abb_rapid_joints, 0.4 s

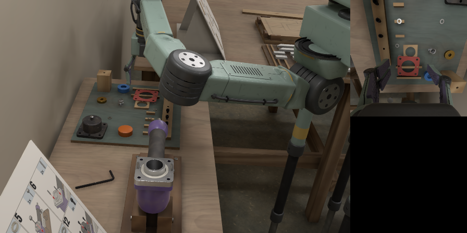R joints -8 100 79 106 77 98 13, 556 -342 80, 0 0 -100, 93 -37 0, 88. Torso joints 581. Camera 898 758 666, -32 -79 -52, -94 34 6
MoveAbsJ [-8.0,100.3,79.0,105.7,77.1,97.5,12.5], vmax, fine, tool0;
g_MoveTo 87.9;
Set_torso [580.9];

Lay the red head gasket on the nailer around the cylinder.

MoveAbsJ [-7.9,98.5,81.2,106.7,79.4,95.8,15.1], vmax, fine, tool0;
